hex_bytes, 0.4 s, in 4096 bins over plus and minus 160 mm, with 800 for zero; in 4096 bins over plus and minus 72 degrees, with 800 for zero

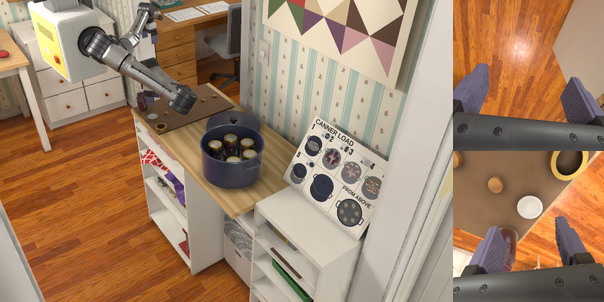R -359 1114 1840, 0 100 0, -19 0 -98, 65. L -452 1059 2428, 0 100 0, 66 0 -76, 94. Base. Camera 2083, 0 62 79, 100 0 0

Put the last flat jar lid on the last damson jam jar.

7887FDB0E7FB7FB6FD4FF800800800800800800000800800800
